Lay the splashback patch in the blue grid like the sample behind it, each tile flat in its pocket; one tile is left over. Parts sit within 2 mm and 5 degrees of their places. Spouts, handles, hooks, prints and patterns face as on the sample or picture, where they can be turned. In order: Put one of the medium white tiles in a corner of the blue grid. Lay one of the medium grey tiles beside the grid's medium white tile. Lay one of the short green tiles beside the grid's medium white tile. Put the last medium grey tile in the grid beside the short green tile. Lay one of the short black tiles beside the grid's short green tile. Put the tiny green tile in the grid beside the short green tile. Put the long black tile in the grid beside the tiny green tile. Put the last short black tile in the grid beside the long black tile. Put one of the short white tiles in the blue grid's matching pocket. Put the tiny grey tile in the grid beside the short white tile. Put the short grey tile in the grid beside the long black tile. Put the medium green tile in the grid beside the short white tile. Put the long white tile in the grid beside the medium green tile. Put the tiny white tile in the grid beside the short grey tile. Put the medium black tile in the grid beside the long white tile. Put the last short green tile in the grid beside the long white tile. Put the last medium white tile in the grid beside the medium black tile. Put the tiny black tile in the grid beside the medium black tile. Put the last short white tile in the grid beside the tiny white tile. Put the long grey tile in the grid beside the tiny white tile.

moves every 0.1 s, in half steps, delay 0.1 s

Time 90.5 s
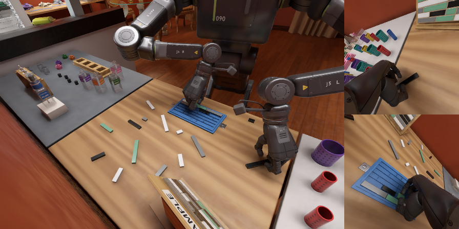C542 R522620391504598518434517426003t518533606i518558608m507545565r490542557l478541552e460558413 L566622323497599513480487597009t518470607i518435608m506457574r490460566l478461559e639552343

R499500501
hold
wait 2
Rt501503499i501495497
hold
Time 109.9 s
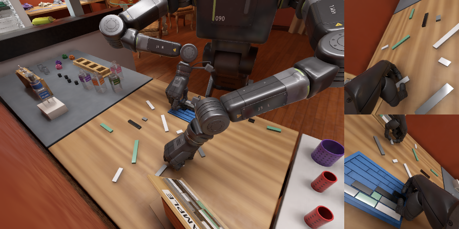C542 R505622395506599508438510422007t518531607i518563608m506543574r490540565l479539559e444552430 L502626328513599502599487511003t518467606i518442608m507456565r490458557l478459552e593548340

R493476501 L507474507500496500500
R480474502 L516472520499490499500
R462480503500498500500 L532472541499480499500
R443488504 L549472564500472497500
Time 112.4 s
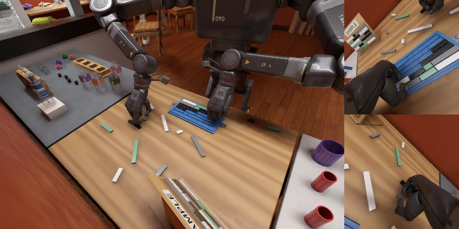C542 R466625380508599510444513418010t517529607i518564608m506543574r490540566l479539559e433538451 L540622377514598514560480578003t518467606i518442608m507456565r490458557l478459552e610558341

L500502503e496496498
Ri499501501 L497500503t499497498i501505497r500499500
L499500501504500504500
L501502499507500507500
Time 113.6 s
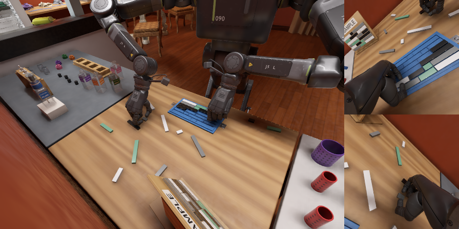C542 R466626380508599510444513419008t518531607i518564608m506543574r490540566l479539559e433538451 L540624377510598518561480577003t517467607i518442608m507456565r490458557l478459552e613558341

Ri501494500 Lt500502500i500498500
Ri501494500 Lt500502500i500497500
Rt500498499i500499499 Lt500502500i499495500m500501504r500500502l501502502
Rt500501498i500498498m500500499r500500499 Lm500500506r500500504l501503503
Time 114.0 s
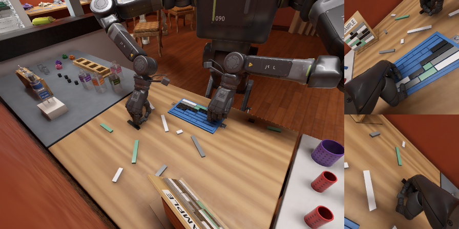C542 R466626380508599510444513418003t517533607i519558609m506543574r490540566l479539559e433538451 L540624377510598518561480577006t517469607i518440608m507456565r490458558l478459552e613558341

Rt500503497i500497497m500500497r500500497l500500497 Lm500500506l500501505
Rt500502498 Lm500500504r499500503l500500504
Rt500503499i501495498m500500497r500500497
Rm500500497r500500497l501501498 Lr500500502l500500502
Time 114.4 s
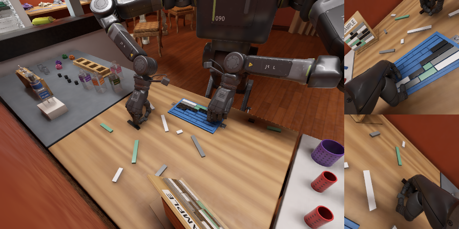C542 R466626380508599510444513419003t517533606i518558608m506543572r491540563l479539557e433538451 L540624377510598518561480577008t517470607i518437608m507457572r490458562l478461557e613557341

Rm500500497l501501498 Lr500501501
Rm500500497r500501497l500501498 Lr500501501
hold
R503494500m500500497l500501498 L503494500t500501500i500499500r500501501
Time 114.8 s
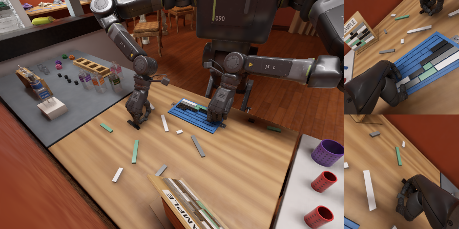C542 R466626380508599510444513418003t517533607i519557608m506544568r491540559l479540554e433538451 L540624377510598518561480577008t517470607i518436608m507457572r490459564l478461558e613557341

R503488500r499501499 L503488500
R506480503e499486499 L500480494500504500500m499500501r500501501
R512474513m500501499r499501499l500500499 L495474486499508499500r500501501l501500501
R530470527501500501500 L486474464496520498500m500500501r500500501
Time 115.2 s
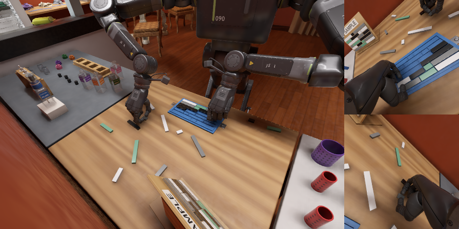C542 R467623380508599510444513418003t517533607i519557608m506544565r490541558l479541553e433536452 L540621376510598518562480576009t517471607i518436608m506457573r490460565l478461559e613555340

R549470541 L477478443494532497500m500500501r500500501
R573474552504500502500 L465484424492546497500e503442483
R596484559506502500500 L452490408490556495500e493440484
R613490551506502500500 L441496399487564495500e481446488
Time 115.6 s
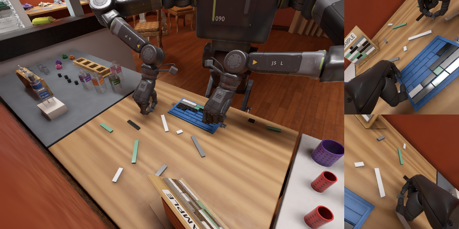C542 R478618389507599512443514419003t517533607i519557608m506544565r490542558l478541552e433537450 L534617364516598509579481558010t517471607i518435608m506457574r490460566l479461559e613544336

R620496536507502502500 L434498400487566498500e468456492
R625498514 L428498405486566499500e455464496
R625500493506502500500 L422498414486566502500e445470499
R618498475506502500500 L419498422487564504500e436484505
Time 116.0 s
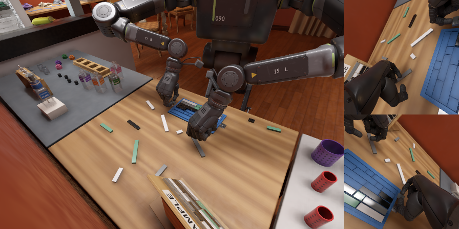C542 R503617395506599515442516420003t517533607i519557608m506544565r490542558l478541552e444546428 L519617343519598492597483518010t517471607i518435608m506457574r490460566l479461559e604536335

R608498460506500500500 L419498431487560504500e430492510
R598498453506500500500 L419498439487558504500e430510516
R587498444 L419500445488556505500e428534523
R580498439503502500500 L417504449490554507500
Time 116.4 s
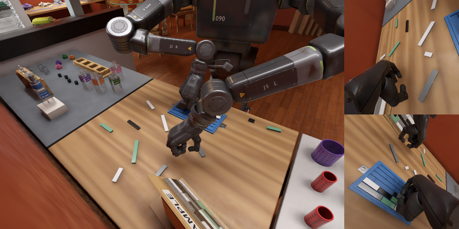C542 R524617386506598519441519421003t517533607i519557608m506544565r490542558l478541552e461552409 L502617328510597478596485478010t517471607i518435608m506457574r490460566l479461559e589539339

R569502442 L429508459491544505500
R556508451503500500500e561506463 L446512471493534504500
R537512466501500501500 L465512483496522504500
R522510477 L481512491497512503500
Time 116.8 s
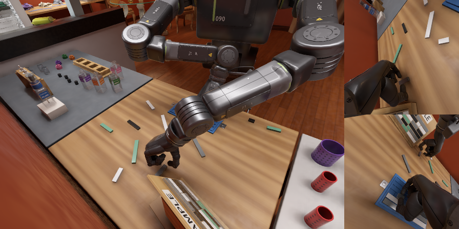C542 R537619375506597522441521422003t517533607i519557608m506544565r490542558l478541552e474554400 L487619320500596472587487453010t517471607i518435608m506457574r490460566l479461559e575547347

R512508489 L494508497
R503504497 L499504501499502501500
R501502501
hold
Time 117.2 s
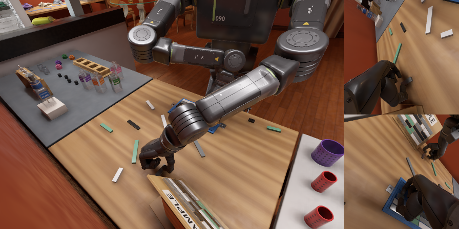C542 R539620372506598521440520422003t517533607i519557608m506544565r490542558l478541552e476555400 L486621319498596472585487449010t517471607i518435608m506457574r490460566l479461559e573549348

hold
R500500503497502497500 L503504500
R499504501495506494500 L504512502499502499500
R497508503 L503516503
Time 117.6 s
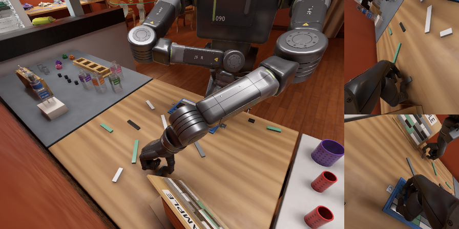C542 R539621372508598519439520423003t517533607i519557608m506544565r490542558l478541552e475556400 L486623319498596472585487449010t517471607i518435608m506457574r490460566l479461559e573550349

R498508504 L501512504
R501508504 L501508501
R501506501 L501504501
R503502500
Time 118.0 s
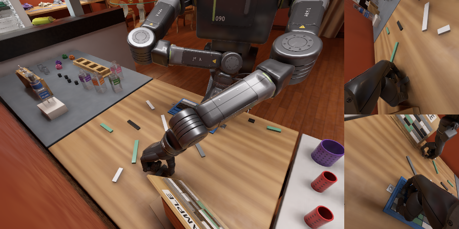C542 R539623373509598519439520423003t517533607i519557608m506544565r490542558l478541552e475557401 L486625319498596471585487449010t517471607i518435608m506457574r490460566l479461559e572551350

R504500499497500500500
R503500500492500491500
R499500501488500484500
R496500501489500485500
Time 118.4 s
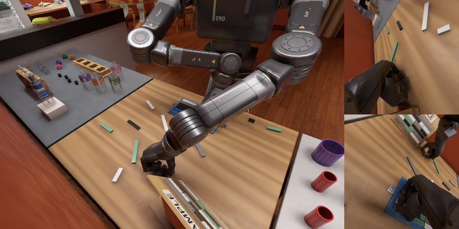C542 R539623372514598514440520423003t517533607i519557608m506544565r490542558l478541552e472558403 L486625319498596471585487449010t517471607i518435608m506457574r490460566l479461559e572551350

R497498500493500493500
R499498501t501504497
hold
hold
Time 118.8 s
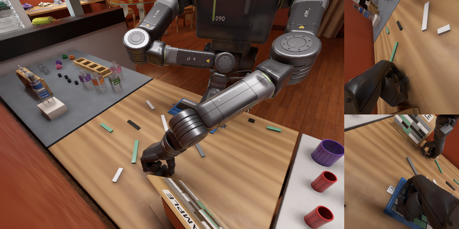C542 R539623372517598511441519422003t518533607i519557608m506544565r490542558l478541552e470558405 L486625319498596471585487449010t517471607i518435608m506457574r490460566l479461559e572551350

R501498501
hold
L501498501
hold
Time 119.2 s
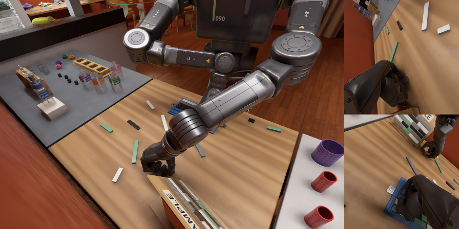C542 R539623372517598511441519422003t518533607i519557608m506544565r490542558l478541552e470558405 L486625319498596471585487449010t517471607i518435608m506457574r490460566l479461559e572551350

Rt500502499i500498499 Lt500495500i500505500
Rt499500500i500499500
Rt500499500i500501500 Li501506500
Rt500498500i500502500 Li501506500
Rt501497500i500504500 Lt500499500i501506500
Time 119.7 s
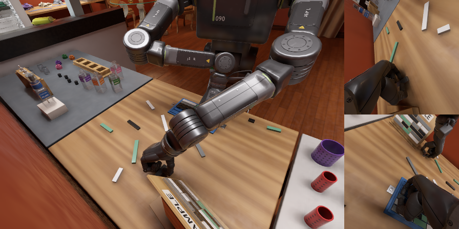C542 R539623372517598511441519422004t517532607i518558608m506544565r490542558l478541552e470558405 L486625319498596471585487449002t517466607i518441609m506457574r490460566l479461559e572551350

Rt500497500i499505500m500499504r500499503l500499502 Lt500502499i500502499
Rt500499500m500500506r501497503l501497503 Lt501498497i501503497m500500498r500500498l500500498
Rt500501500m500499507r500499506l501499505 Lt501497497m500500497r500500497
Rm500500505r500500504 Lt501495498i501504498m500500497r500500497l501500497
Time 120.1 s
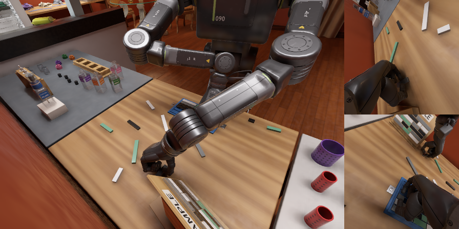C542 R539623372517598511441519422009t518530607i518563608m506544569r490540560l479539555e470558405 L486625319498596471585487449003t518467606i519442608m506457573r490460565l479461558e572551350

Ri500500499m500500502r500501503l500500503 Li500505498m500500497r500500497
Rm500500502r500500502 Lm500500497r500500497l501499498
Rr500500502l500500502 Lm500500497r500500497l500500498
hold
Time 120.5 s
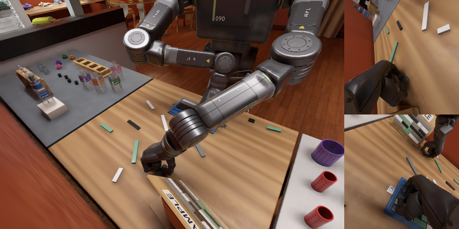C542 R539623372517598511441519422008t518531607i518563608m506543573r490540565l478539558e470558405 L486625319498596471585487449002t518467606i518442609m506457569r490460561l479460555e572551350

Rt500498499i500501500 L501496501t500497498m500500497r500499498l500499498
R501492501 L501490501
R499482501e496486496 L501482501
R490474504e486480499 L501474501m500499499r500499499l500499499
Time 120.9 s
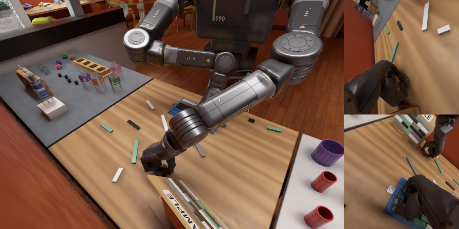C542 R539622372517598511441519422010t518529606i518564608m506543574r490540566l478539560e470557404 L486624319498596471585487449002t518467606i518442609m506457565r490459559l479459553e573551349

R474474508e474478508 L500472503
R450478514 L500472503
R424482518 L503474503
R397490522500500503500e416468565 L507478504500496500500
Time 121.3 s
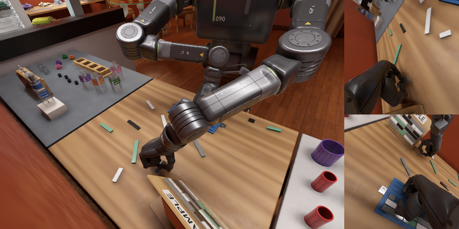C542 R529618374517598511440519422010t518529606i518564608m506543574r490540566l478539560e461553410 L486619319498596471585487449003t518467606i518442609m506456565r490458558l478459553e574548347

R383496524e412466582 L512486513500488500500
R373498525500500503500e412462596 L529492528497474500500e546466471
R376498522500500503500e421460600 L545496543497462500500
R390498517e439464593 L553498554499458499500e553454469
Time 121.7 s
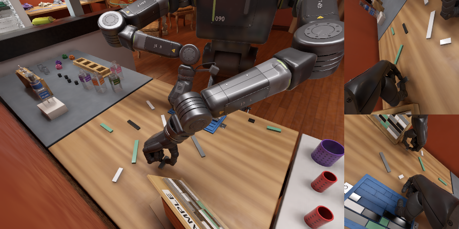C542 R504617379515598511440518422010t518529606i518564608m506543574r490540566l478539560e443545428 L491617324503595470592485463003t518467606i518442609m506456565r490458558l478459553e583541341

R406498514500500503500e455472580 L550500560501456499500e545480480
R408498509e465474577 L549500564501452499500e541508489
R395498508500500503500e469472581 L548500573500444497500e537534496
R381498504500500503500e473470585 L549498585497436497500e521540502
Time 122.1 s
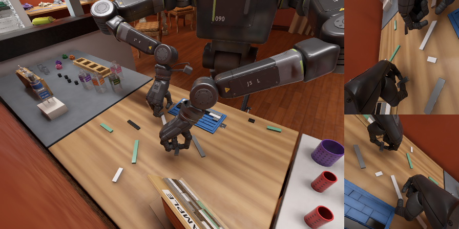C542 R483617381514598511440517422010t518529606i518564608m506543574r490540566l478539560e435539446 L502618337514595473599484496003t518467606i518442609m506456565r490458558l478459553e592541338

R373498501498502504500e479472580 L546496594497432497500e497534508
R373496495498502504500 L539494598497432497500e475530515
R374498488 L533498603499432496500e452534522
R378498480498500504500 L529498607499434496500e441540530
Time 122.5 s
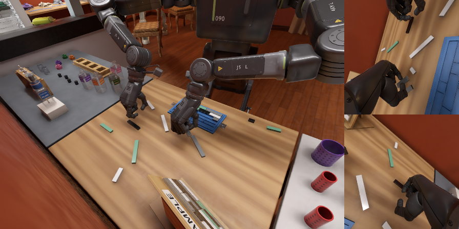C542 R456617381512599511439516422010t518529606i518564608m506543574r490540566l478539560e432534460 L511617357527594482589483542003t518467606i518442609m506456565r490458558l478459553e589548341

R384500469500500506500 L524500608500436494500e431542540
R395504464500500506500 L519500605502440496500t499497499i501506497r500499499
R416508463 L512504590502450496500
R439512467498500504500 L509510574502462496500
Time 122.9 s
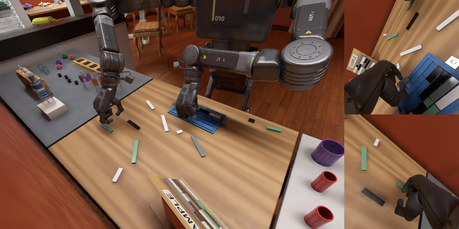C542 R434619374510599511439515422010t518529606i518564608m506543574r490540566l478539560e432533459 L515618378534594495564481574003t517467607i518443608m506456565r490458557l478459552e577557350

R461510473 L505512550500474497500
R478510482 L503510533500484497500e482532528
R492506491 L502506514e495528518
R501504499 L503504506e501522513
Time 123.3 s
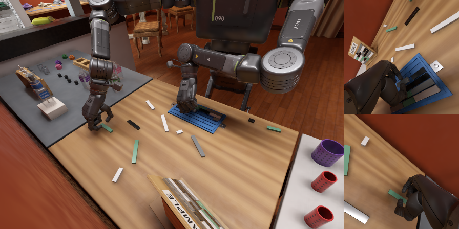C542 R427622370509599510439513422010t518529606i518564608m506543574r490540566l478539560e432535455 L516620386536593500553479582003t517467607i518443608m506456565r490458557l478459552e573564355

L503502500500500500500
hold
hold
hold
R504504502 L500500500501494501500
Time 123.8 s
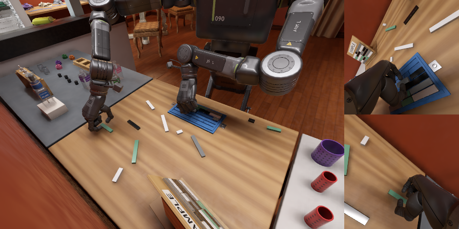C542 R428622370508599510439513422010t518529606i518564608m506543574r490540566l478539560e432535455 L516620386536593500553479582003t517467607i518443608m506456565r490458557l478459552e573565356

R506510503500502500500 L500504500503490500500
R504514502 L503508500
R501512501 L504508502
R501508501 L504508502
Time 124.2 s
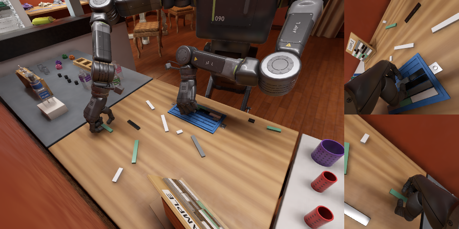C542 R428625370509599510438513423010t518529606i518564608m506543574r490540566l478539560e433536454 L516622386536593503549478584003t517467607i518443608m506456565r490458557l478459552e573567357

R501504501 L504506502e505514506
L501502501
L499500501501500501500
L499500501503500506500
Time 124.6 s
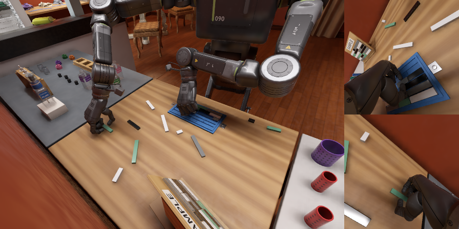C542 R428626370509599510438513423010t518529606i518564608m506543574r490540566l478539560e433537454 L515623386536593503550478584003t517467607i518443608m506456565r490458557l478459552e574568358

L500498500505500509500
L503498500
L503498497503500503500
hold
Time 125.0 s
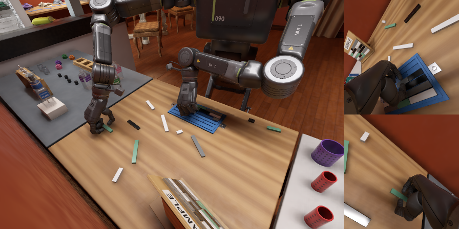C542 R428626370509599510438513423010t518529606i518564608m506543574r490540566l478539560e433537454 L515623386532594506550478583003t517467607i518443608m506456565r490458557l478459552e576569356

L503498500501500501500
Lt500496497i501504498
hold
hold
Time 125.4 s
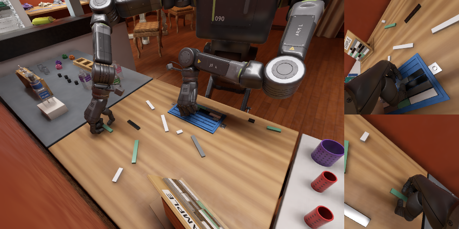C542 R428626370509599510438513423010t518529606i518564608m506543574r490540566l478539560e433537454 L515623386532595506551477583003t517467607i519443609m506456565r490458557l478459552e577569356

Rt499504500i500495500 Lt500498499i500502499
Lt500500501i500501500
Rt500504500i501495500 Lt500502501i500499500
Rt500503500i500495500 Lt500502500i500498500
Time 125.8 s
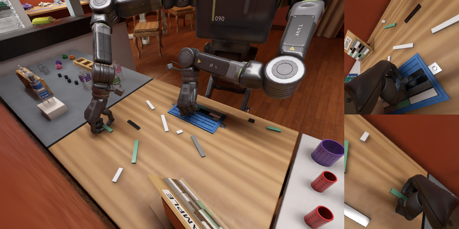C542 R428626370509599510438513423004t517533606i518560608m506543574r490540566l478539560e433537454 L515623386532595506551477583003t517468608i519443609m506456565r490458557l478459552e577569356

Ri500495500 Lt500504500i499494500m500500502r500501502l500501501
Rt500499500i500499500 Lt500502499i499495499m500501504r500501504
Rt501501499i501498498m500500499r500500499l501500499 Li499495499r500501503l500500502
Rt501503498i501497498m500500497r500500497l501500497 Lm500500502l500500502
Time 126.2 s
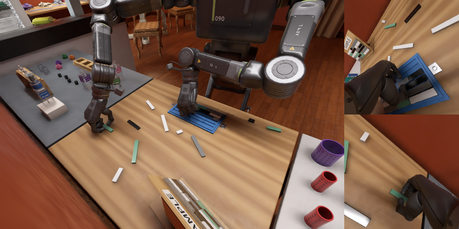C542 R428626370509599510438513423003t518533606i519558608m506543573r490540565l479539559e433537454 L515623386532595506551477583009t517470607i518437607m506457568r490459561l478459554e577569356

hold
Rt500504498i500495498m500500497r500500497l500500497 Li500499501
Rm500500497r500500497
Rm500500497l500500498
